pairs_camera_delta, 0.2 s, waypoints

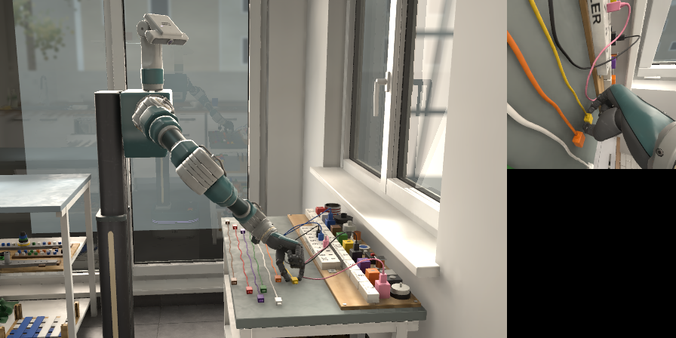R 119 319 1543, 11 84 -53, 99 -6 13, 10, tips 13 28 124, 16 62 125, 7 44 69, -10 41 61, -22 39 55. Base. Camera 1434, 1 -98 -20

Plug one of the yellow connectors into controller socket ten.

position x=-1 y=+2 z=+0 rotation rx=-1.0 ry=+0.0 rz=+0.3 grip=-4 thumb thumb_x=+2 thumb_y=+4 thumb_z=+0 index index_x=-1 index_y=-2 index_z=+0 middle middle_x=-1 middle_y=+0 middle_z=+5 ring ring_x=+0 ring_y=-1 ring_z=+5 little little_x=+0 little_y=+0 little_z=+5 | base forward=+0 left=+0 turn_left=+0.0
